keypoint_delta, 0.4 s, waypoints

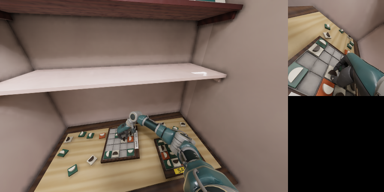R -157 638 477, 0 100 0, -100 0 -9, 8, tips 15 29 125, 16 59 126, 7 45 63, -11 43 56, -22 42 51. Base. Camera 693, 0 49 87, 100 0 0

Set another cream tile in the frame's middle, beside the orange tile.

R493484495506499499495499499t500495500i499506500m500499501r500500501l501499501 B500500500
